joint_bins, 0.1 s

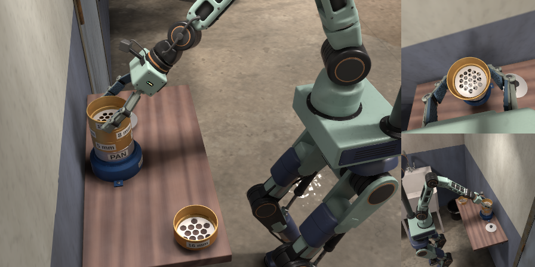R joints 16 18 12 119 -147 3 -36, 637 -49 1034, 72 -4 -69, -5 -100 0, 103. Torso joints 349. Camera 628 863 1748, -18 -72 -67, -97 25 0

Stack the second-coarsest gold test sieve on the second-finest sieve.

131 128 131 128 127 128 128 172 128
